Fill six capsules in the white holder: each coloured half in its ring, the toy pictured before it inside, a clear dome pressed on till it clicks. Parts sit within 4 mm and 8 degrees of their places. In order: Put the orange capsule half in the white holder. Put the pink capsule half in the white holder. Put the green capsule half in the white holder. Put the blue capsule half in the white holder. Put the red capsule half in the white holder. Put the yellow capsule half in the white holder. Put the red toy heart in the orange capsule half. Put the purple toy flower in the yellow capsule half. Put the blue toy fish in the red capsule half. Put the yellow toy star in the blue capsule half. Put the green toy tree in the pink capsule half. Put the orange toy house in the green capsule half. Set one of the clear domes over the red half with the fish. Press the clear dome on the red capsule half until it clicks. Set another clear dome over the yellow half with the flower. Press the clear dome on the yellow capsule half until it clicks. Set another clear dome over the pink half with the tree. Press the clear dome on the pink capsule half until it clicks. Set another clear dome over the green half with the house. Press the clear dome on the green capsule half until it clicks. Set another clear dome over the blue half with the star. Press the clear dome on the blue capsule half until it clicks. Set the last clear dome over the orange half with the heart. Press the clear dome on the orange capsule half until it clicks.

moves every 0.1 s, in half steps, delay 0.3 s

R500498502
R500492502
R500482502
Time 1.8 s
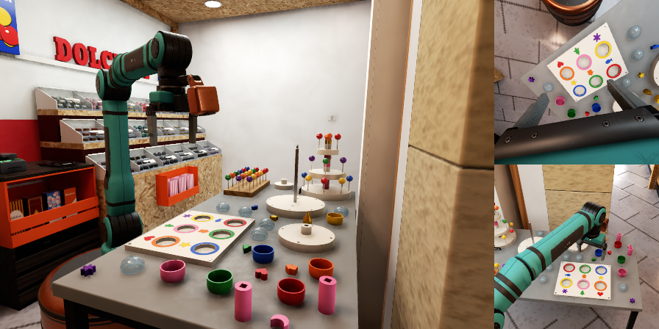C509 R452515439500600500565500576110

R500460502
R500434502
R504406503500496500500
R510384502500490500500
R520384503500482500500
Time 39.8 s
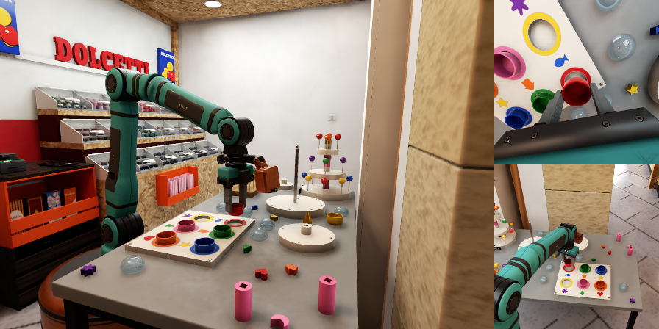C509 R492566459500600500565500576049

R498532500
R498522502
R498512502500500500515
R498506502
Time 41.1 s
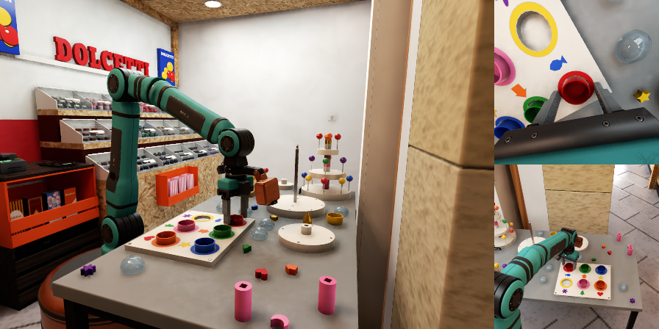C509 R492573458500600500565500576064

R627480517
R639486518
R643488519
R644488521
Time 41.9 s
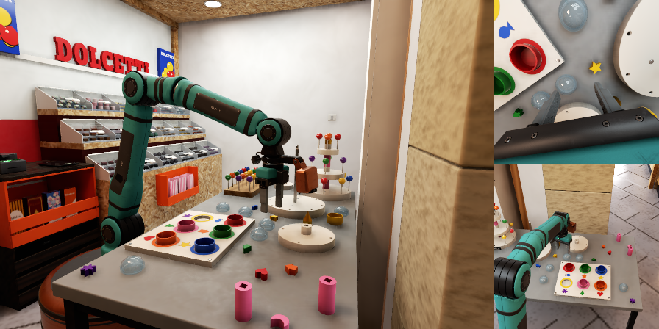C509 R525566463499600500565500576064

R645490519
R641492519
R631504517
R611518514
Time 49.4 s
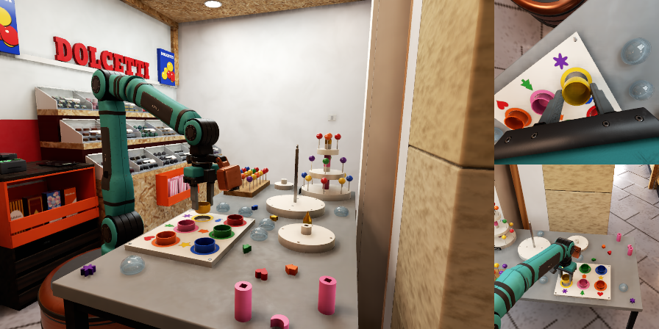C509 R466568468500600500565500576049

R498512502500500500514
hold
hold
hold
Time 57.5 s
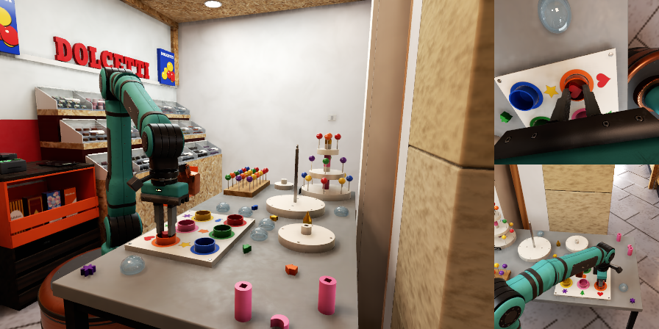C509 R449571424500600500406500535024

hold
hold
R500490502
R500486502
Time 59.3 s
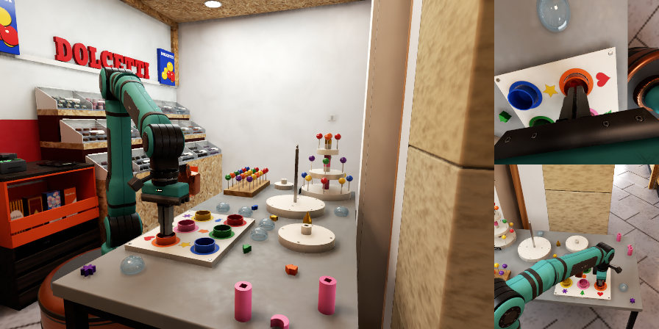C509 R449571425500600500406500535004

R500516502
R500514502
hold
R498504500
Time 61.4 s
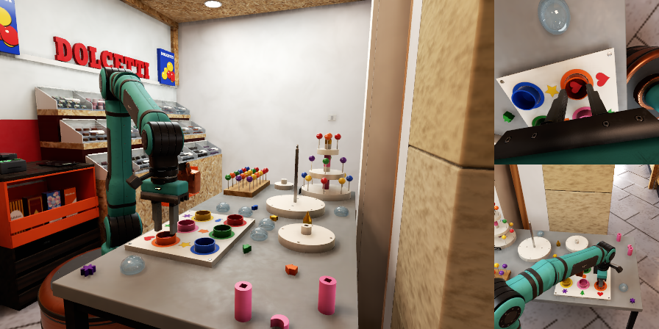C509 R449569424500600500407500537036

R486480488500496500500
R465478466500488500500
R443482442500482500503
R422492418500474500500
R408498404500470500500
R400502395498468500500
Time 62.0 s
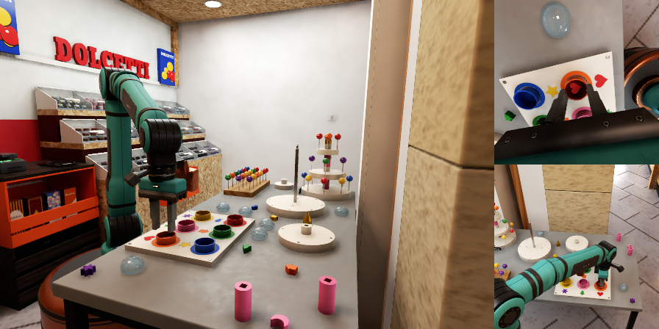C509 R447567421500600500406500534037

R396504394498466500500
R399508399498468500500
R408510408500472502500
R428514430500478502500
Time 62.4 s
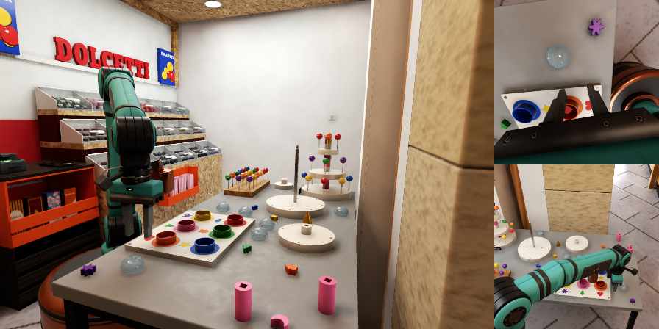C509 R433567406500600500402500519039

R451516452498484502500
R474512475
hold
hold
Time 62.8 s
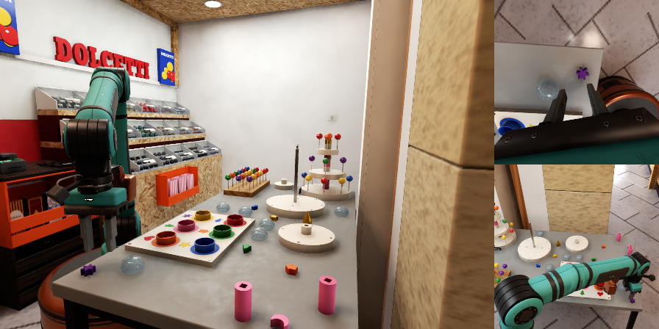C509 R420569393501600501400501504039

hold
hold
R500498502500508500500
R500498502500518500500
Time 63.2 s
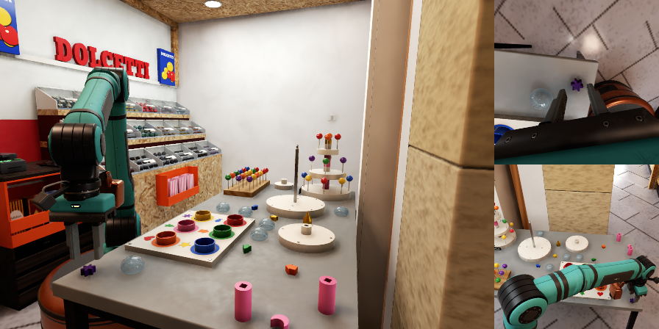C509 R418571390500600500400500501039

R500500502500536500500
R500500502500554500500
R500502502500572500500
R499502504500584500500
R499502504500590500500
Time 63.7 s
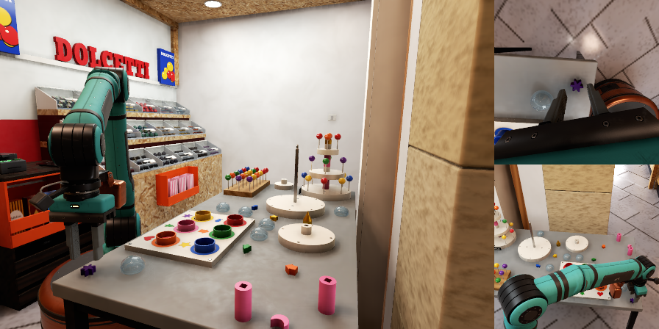C509 R418571390500600500400500509039

R499502504500592500500
R499508504500584500500
R500514502500572500500
R500522502500550500500
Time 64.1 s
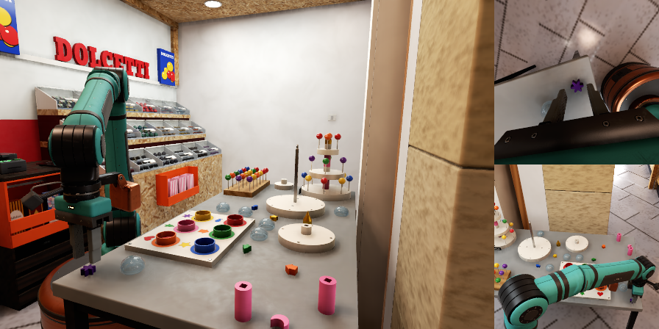C509 R418572390500600500415500552039

R500524502500532500500
R500520502
R500514502
R500508502
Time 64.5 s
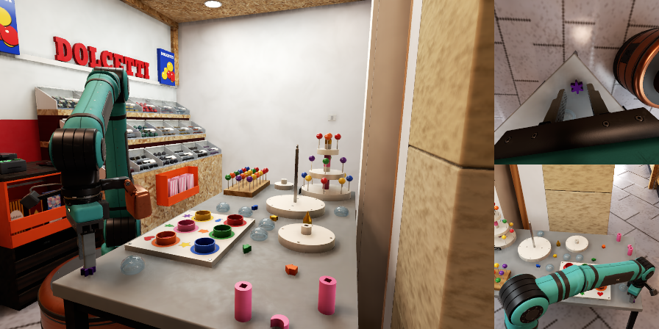C509 R417574390500600500440500580039

R500502502498500500483
hold
hold
hold
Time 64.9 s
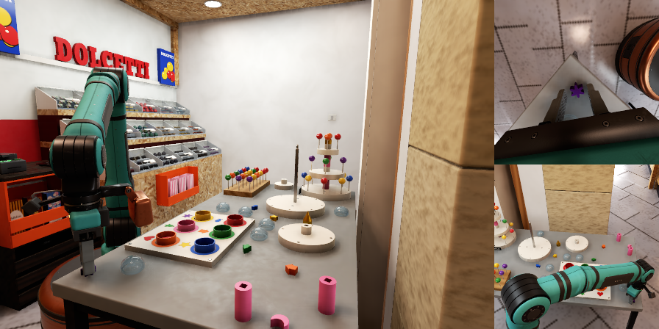C509 R417577390500600500443500582037

hold
R499486504
R501472506
R508448513500498500500
R516432527500494500500
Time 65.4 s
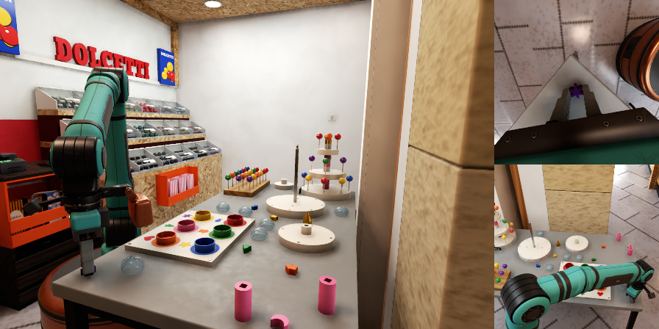C509 R417577390500600500443500582024

R534434554500488500500
R549448583500482500500
R564468606500476500500
R570480619500474500500
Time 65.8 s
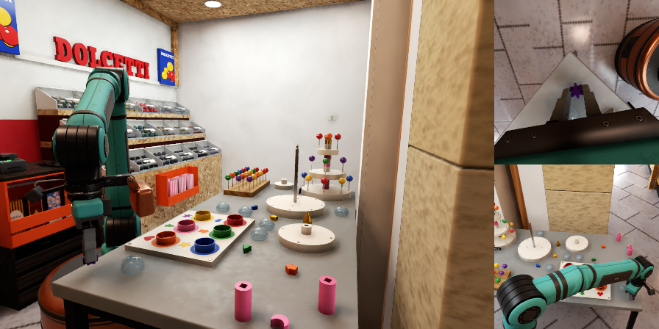C509 R419570392500600500442500582024

R573490623500472500500
R575494626502472498500
R577496628502472498500
R577496628502472498500
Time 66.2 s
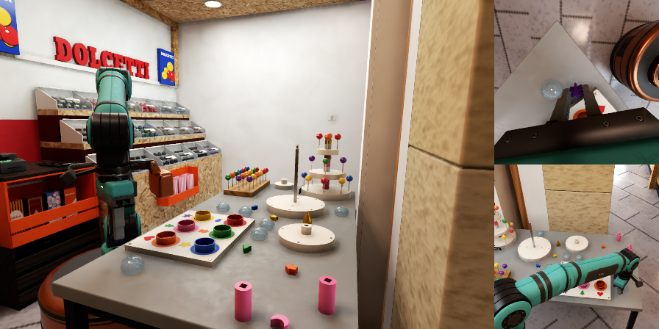C509 R430565410500600499432500573024

R577496628500472500500
R577496628500472500500
R577496626500472500500
R577496626502472498500
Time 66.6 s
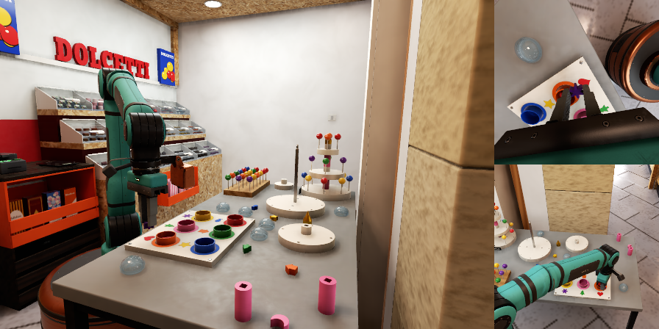C509 R441564429500600500421500562024

R579496626502470498500
R577496626502472498500
R572498619500474498500
R564502606500476498500
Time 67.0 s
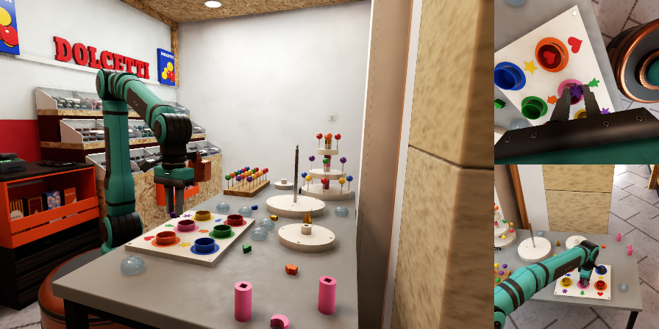C509 R453564448500600499413500549024

R548508581500482498500
R531514556502488498500
R517512531502494500500
hold
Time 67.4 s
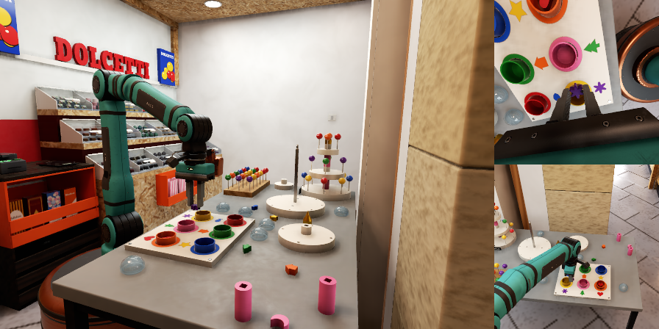C509 R463564465500600499407500537024

hold
hold
hold
R500508500500498498500
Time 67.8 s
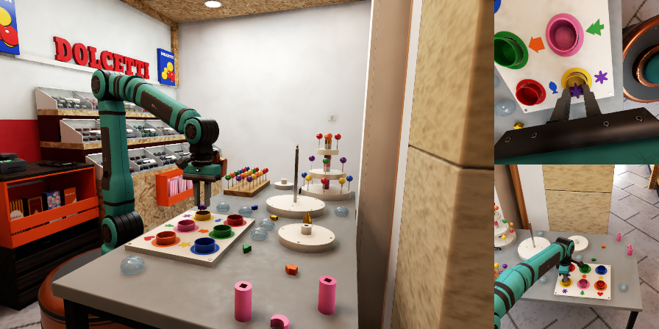C509 R466566468500600500406500535024

R500516498
R500524498
R500526498
R498522500
R498514502
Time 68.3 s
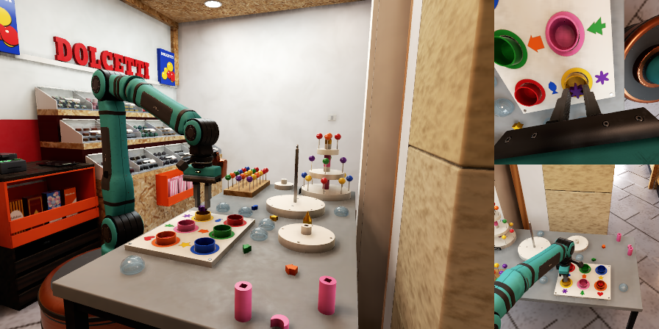C509 R466568468500600500406500534024

R498506502
R500502500500500500508
R500500500
hold
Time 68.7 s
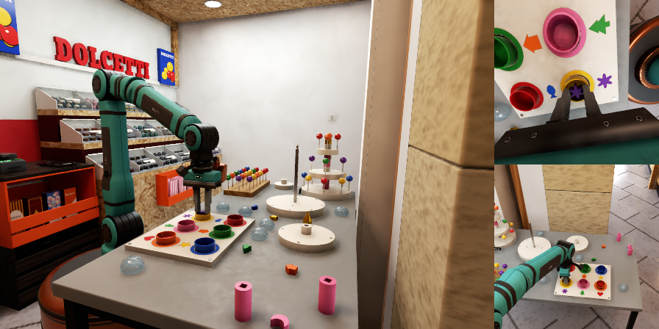C509 R466571468500600500406500534024

hold
R498498502
R498492502
R498486502
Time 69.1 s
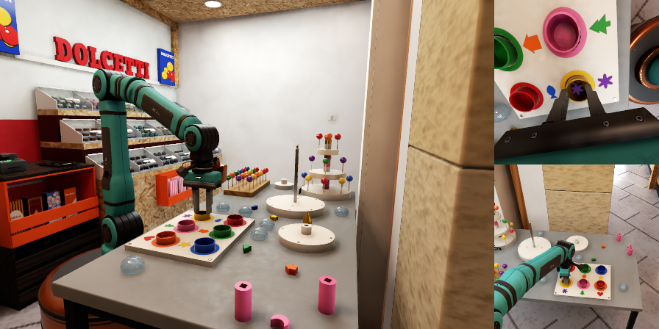C509 R466571468500600500406500534032

hold
R500488502
hold
hold
hold
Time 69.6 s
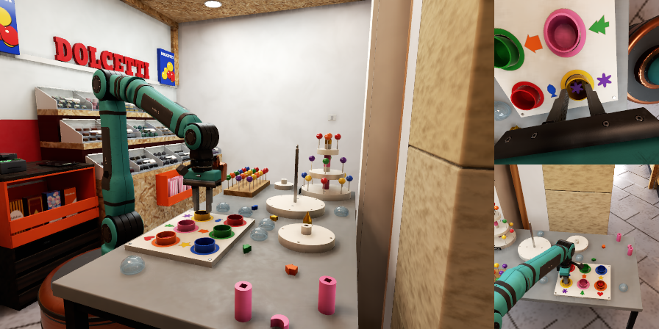C509 R466570468500600500406500534032

R498498500
hold
R500504502
R499508504500500500475
R499508504
hold
R500500502
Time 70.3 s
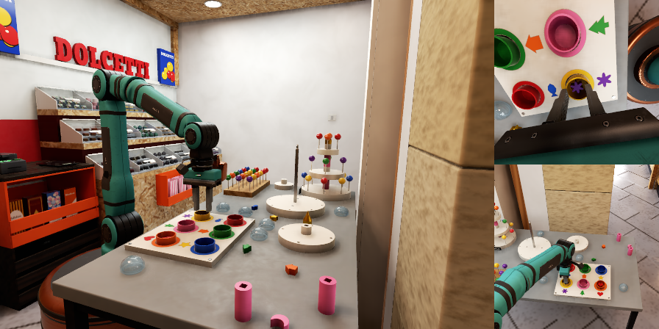C509 R466570468500600500406500534032

R500500502
R500504502
R500510500
R500514500
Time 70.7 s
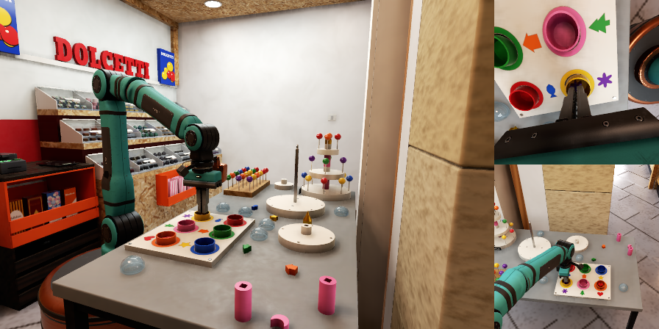C509 R466571468500600500406500534004

R498516500
R498514502
R498510502
R498504502500502500500
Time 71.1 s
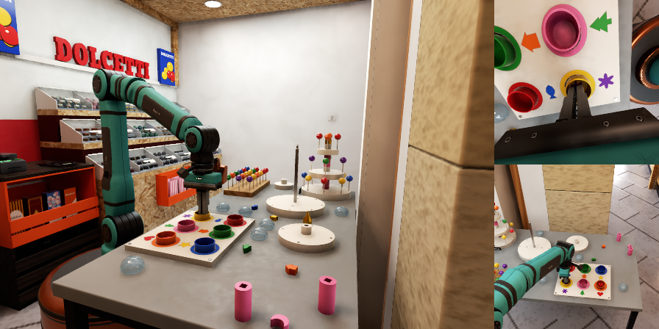C509 R466573468500600500406500534004

R496504501500506500500
R496504501500508500500
R494504501500508500500
R496504501500506500500
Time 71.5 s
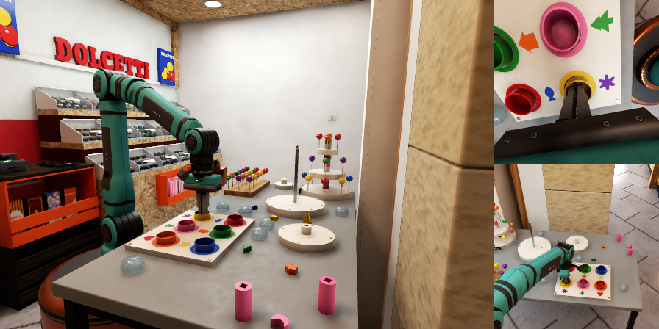C509 R466574468500600500406500535004

R496502501
R496494501
R496484501
R498474502
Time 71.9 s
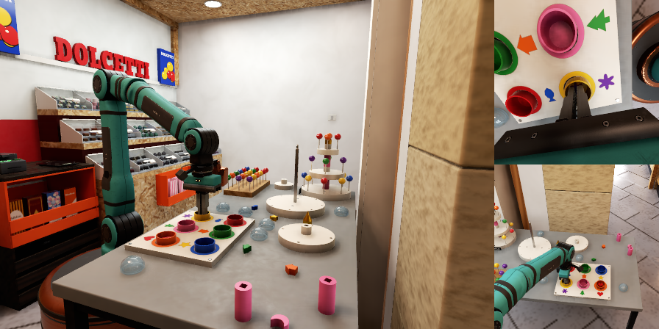C509 R466574468500600500408500538004

R498468502
R500474502
R500482500500500500532
hold
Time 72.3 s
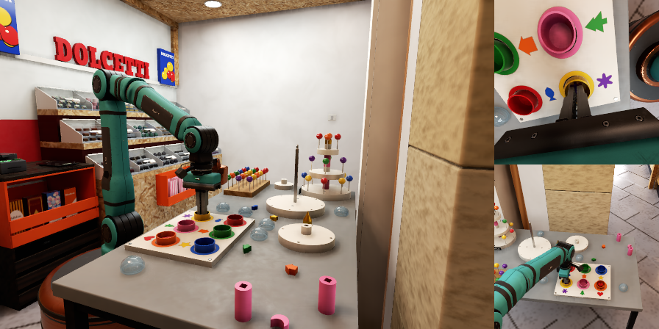C509 R465571468500600500408500538004

hold
R498498502
hold
hold
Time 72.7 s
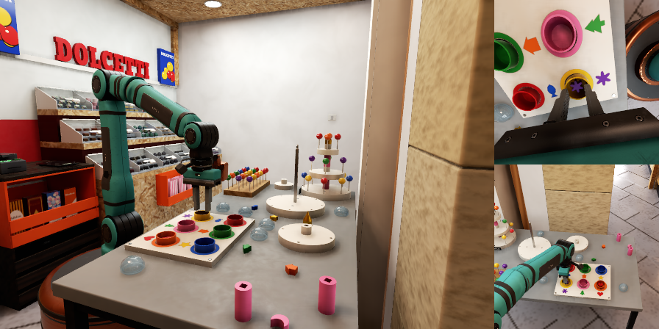C509 R466569468500600500408500538036

hold
R503490505500502500500
R512480512500504500500
R534476530500508500500
R559480548500512500500
R584488568500518500500
R600496581500520500500
